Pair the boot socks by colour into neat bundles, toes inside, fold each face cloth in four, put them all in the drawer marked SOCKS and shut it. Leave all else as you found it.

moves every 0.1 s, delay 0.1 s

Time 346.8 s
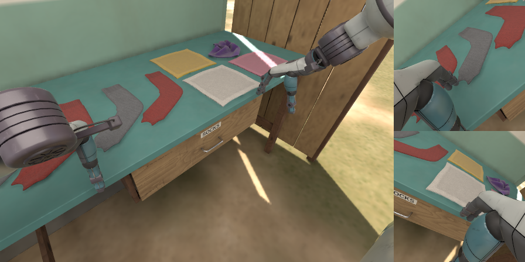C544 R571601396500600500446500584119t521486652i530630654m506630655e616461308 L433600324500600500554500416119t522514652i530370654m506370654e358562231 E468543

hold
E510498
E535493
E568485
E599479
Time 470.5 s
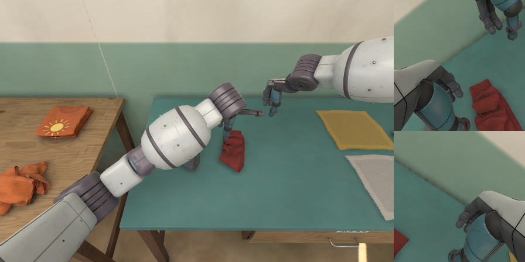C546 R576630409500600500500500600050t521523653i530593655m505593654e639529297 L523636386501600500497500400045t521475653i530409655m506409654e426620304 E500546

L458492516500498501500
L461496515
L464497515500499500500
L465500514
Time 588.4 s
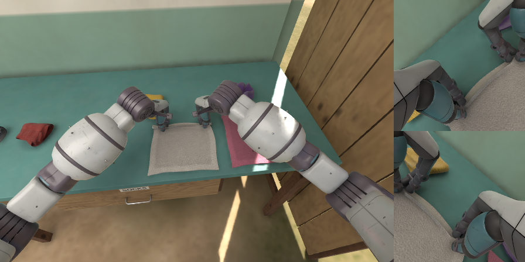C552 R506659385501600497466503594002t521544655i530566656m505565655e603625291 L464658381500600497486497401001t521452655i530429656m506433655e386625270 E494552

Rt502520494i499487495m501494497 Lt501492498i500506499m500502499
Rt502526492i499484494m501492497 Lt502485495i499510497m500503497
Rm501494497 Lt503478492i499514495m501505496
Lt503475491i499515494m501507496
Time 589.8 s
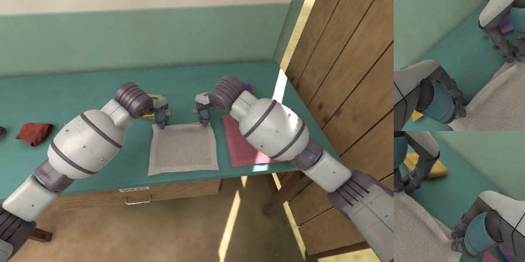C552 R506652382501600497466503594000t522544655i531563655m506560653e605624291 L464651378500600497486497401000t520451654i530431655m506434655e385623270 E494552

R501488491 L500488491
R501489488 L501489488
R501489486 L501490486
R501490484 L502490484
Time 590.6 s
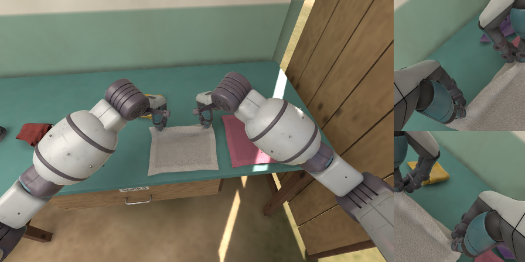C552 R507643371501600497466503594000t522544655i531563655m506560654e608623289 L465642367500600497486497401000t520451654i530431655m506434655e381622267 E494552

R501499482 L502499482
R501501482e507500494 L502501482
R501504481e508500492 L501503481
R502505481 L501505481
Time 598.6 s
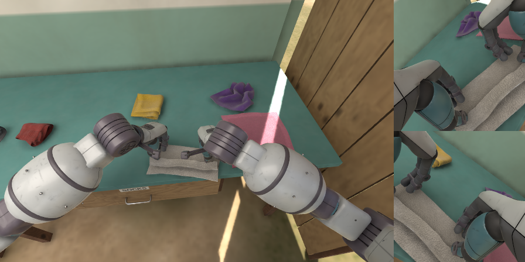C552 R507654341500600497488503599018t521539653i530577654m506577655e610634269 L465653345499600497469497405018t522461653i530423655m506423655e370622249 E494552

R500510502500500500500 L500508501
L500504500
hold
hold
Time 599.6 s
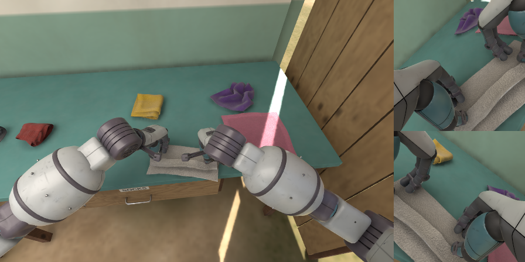C552 R507657342500600497488503599018t521539653i530577654m506577655e611635268 L465656345499600497469497405018t522461653i530423655m506423655e371623248 E494552

R500503500 L500503500
L500503500
Rt501500500
hold
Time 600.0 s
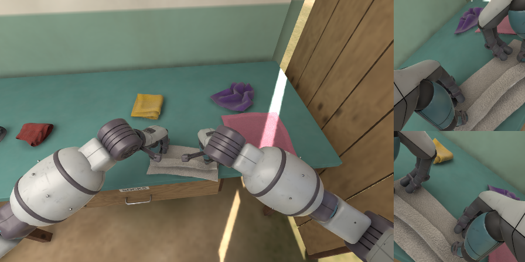C552 R507658342500600497488503599018t521539653i530577654m506577655e611635268 L465657345499600497469497405018t521461653i530423655m506423655e371624248 E494552

R500502500m500501500 L499502500
Rt501499500 Lm500499500
Rm499501500
R500502500
Ri500499500
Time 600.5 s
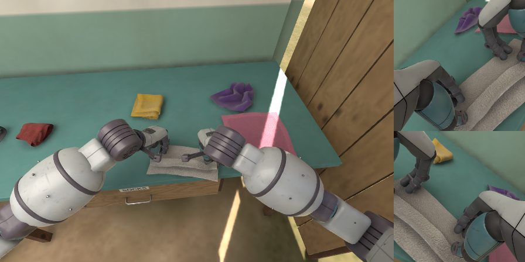C552 R507658342500600497488503599018t521539653i530577654m505577654e611635268 L464657345499600497469497405018t521461653i530423655m506423654e371624248 E494552

hold
Rt501499501
hold
L500502501m499500500
R500502501499500500500m501500500 Lt500501500i501501499
R499503502498500499500 L500502501499500500500
R499503503496500499500 L500502502498500501500
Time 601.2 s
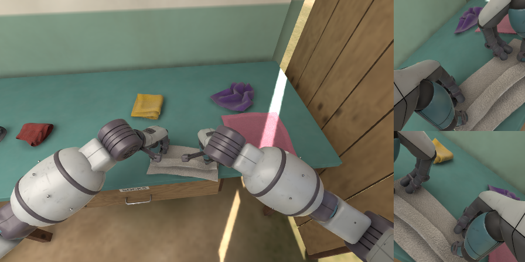C552 R507658342500600496488504599018t521539654i530577655m506577654e610635269 L465657345499600497469497405018t521461653i530423654m505423654e371624249 E494552

R499502505496500499500 L500502503498500501500
R500502506498499500500m500501501 L499502504499499500500i500500501
R500503506499498500500i500502501 L499502504499498500500t500499500i499499501m501499501
R500503507499497500500 L499502505500497500500
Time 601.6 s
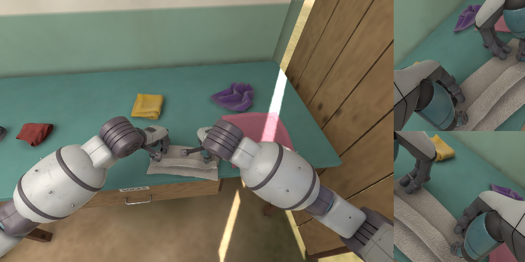C552 R507658344501600492486508599018t522538654i530576654m506576654e609634271 L464657346498600495470494405018t522462653i530424654m505424654e372624250 E494552

R499502508500497500500t500501499 L499502506500497500500m501498501
R500503509500497500500m499503501 L499502506500497500500
R500503510500497500500i500503500 L499502507500497500500t499498500m500498501
R500503511500497500500 L499503508500497500500i500498500
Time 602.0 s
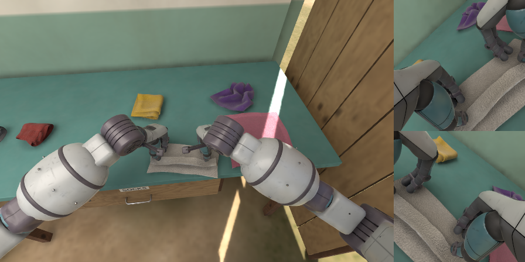C552 R507658347502600491482509598018t522538653i530576655m506576654e609633273 L464657348499600494474494404018t521462653i530424655m506423654e373625251 E494552

R500503512500497500500t500501500 L499503508500497500500
R500503513500498500500m500503501 L499502508501497500500
R499503513500497500500i501503501 L499503509501497500500m499498501
R499503514500497500500t500501500 L499503510500497500500i500499501
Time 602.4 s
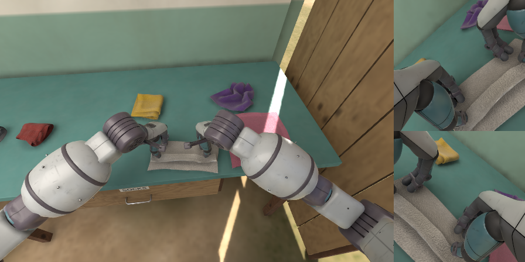C552 R506658351502600492478509597018t522538653i530577654m505577654e608632276 L464657351499600495478494403019t521462654i530423654m506423655e375626253 E494552

R499504515500497500500 L499503511500497500500
R499504516500497500500t500501500i500503501 L499503511500497500500
R499503517500497500500 L499503511500497500500t501498499
R499504518500497500500m500503502 L498503512500497500500m500498500
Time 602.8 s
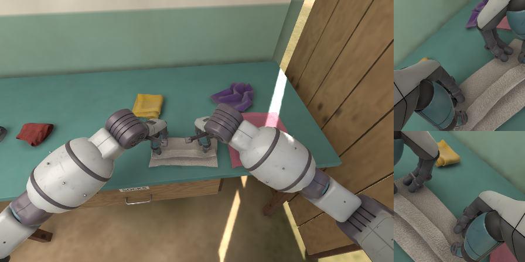C552 R506658357503600492474509596018t522538653i530577654m506577654e607631279 L464657355499600494482494402018t521462654i530423655m505423655e377626255 E494552

R499504517500498500500 L498503512500497500500
R499504516500498500500 L499503511500497500500
R500504514500498500500t499501500 L499503509m500498501
R500503510 L499503507i501499500
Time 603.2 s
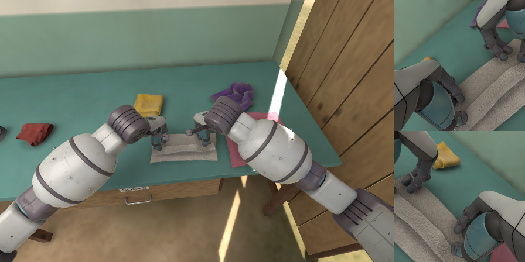C552 R505658363503600492470509595018t522539653i530577655m506577655e606630283 L463658359500600494486494401018t521461653i530423655m506423654e379627257 E494552

R500504506500499500500 L499503505500499500500
hold
Ri499503501m500504501
hold
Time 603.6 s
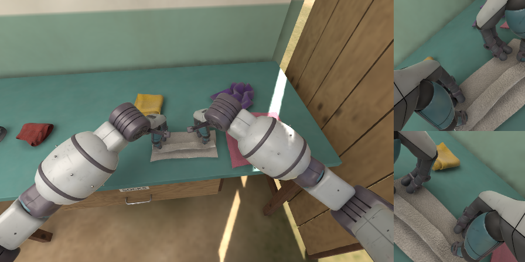C552 R505658365503600492469509595018t521539653i529578655m506578655e605629283 L463658360500600494487494401018t521461653i530423655m506423654e380627258 E494552

Lt500499500
Rt500501500 Li499498500
Rt500497500i500506501m500506501 Lt500504501i499494500m501494502
R501504500500500500500t501493499i500510500m500510500 L500503499t500508500i499489499m501489501
R501503499t501487500i501515500m500515500 L500503498501500500500t500513500i500485499m501484500
R501503498501500500500t501482500i501519500m500518500 L499503498t501519500i500482499m500480500
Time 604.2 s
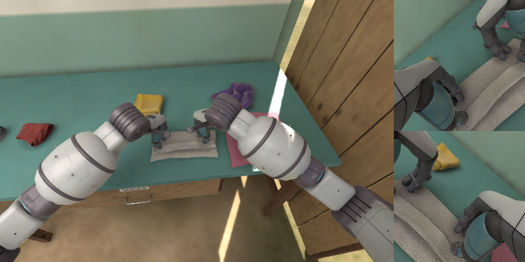C552 R505658365503600492469508595024t521537652i529581654m506582654e606629282 L463658360500600494487494401025t521463653i529417654m506418654e380627257 E494552

R501503498t500480500i501521499m501520500 L499502498t501522500i500482500m500479500
R502504498t500482500i500517499m501516500 L499502498t501521500i500486500m500484500
R502504498500500501500t500486500 L499503498t500514500
R501503498501500501500t500499500m500507500 L499502498t500499500i500496500m499493500
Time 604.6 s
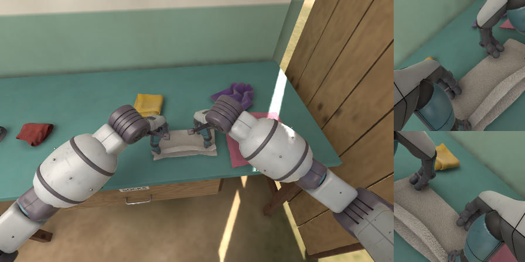C552 R506658364503600493469507595065t522516653i530601654m507601653e607630281 L463658358500600495487495401067t522485652i530398653m507398653e379627256 E494552

R501503498t500514500i500494501m499498501 L499502498500500501500t500483500i500506501m499503501
R501502498t501523498i500488500m499493500 L499503498t501474498i500513500m499508500
R501503498500500500500t501525497i500483499m499490500 L499503498t501475497i500516500m500510500
R501503497 L500502497
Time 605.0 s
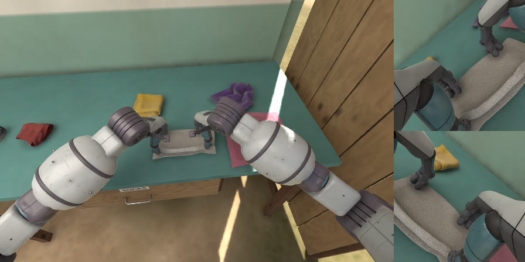C552 R506658362502600495469505595048t522530652i530596654m506599654e608630279 L463658357499600496487496401046t522469652i530404654m506401653e378627255 E494552

R501503497500500500500m500495500 L500502496t500493499i500507500m500505500
R502503497501500500500t500501500i500498500m500497500 L500503496500500500500t499500501
R502503497t499497502i500500501 Lt499504502i500501501
Rt499495502m500499501 Lt499505502m500502501
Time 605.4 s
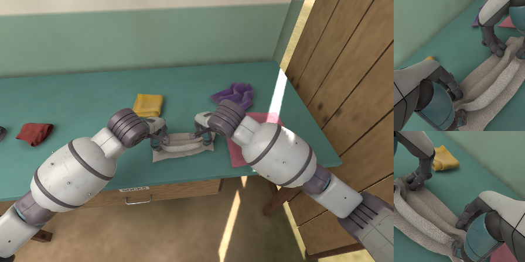C552 R506658361501600497469504595029t523541650i530588653m506593653e609630278 L463658356499600497487497401030t522459651i530411654m506408653e378627254 E494552

Rt499494502i500501501
Rm500499501 Lt500503501m500502501
hold
Rt500497501
R500502499t500495501i500502500m500500501 L500501499t500503500i500498500m500500501
R500499499t500488501i500507500m500504500 L500499499t499511501i500493500m500495500
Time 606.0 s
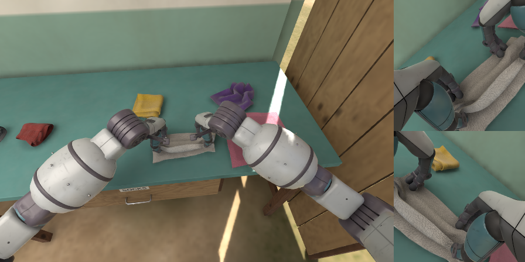C552 R506658361501600497469503595035t521536652i530589654m506593654e609630278 L463658356499600497487497401034t522464653i530411655m506409654e378627254 E494552

R501496498t500480501i500512500m500509500 L500496498t499519501i500488500m500490500
R501494496t500480501i500512501m500510500 L500493496t500520500i500487500m500489500
R501494494t500485500i500508500 L500493494i500489500m500490500
R501496491t500494500i500503500 L501496491i500496500m500496500
